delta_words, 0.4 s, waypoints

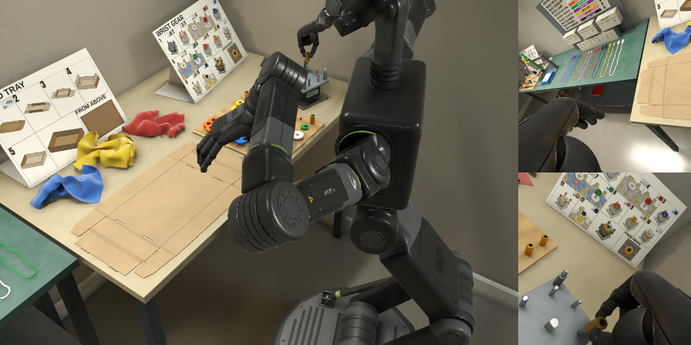R 149 910 1778, 0 100 -1, -87 0 50, 4, tips 16 32 124, 18 57 126, 6 45 63, -10 43 56, -22 41 51. L -77 682 871, 0 100 -1, 100 0 7, 96, tips 15 12 123, 21 -106 124, 4 -106 125, -13 -107 122, -28 -104 102. Base. Camera 1069, -2 64 77, 100 3 0

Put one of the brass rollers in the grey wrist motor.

R right 1 down 13 away 3 tipaway 0 close 4t503515495i501484494m500499500r500499500l501500500 L right 1 near 1 tipaway 0 B500500500
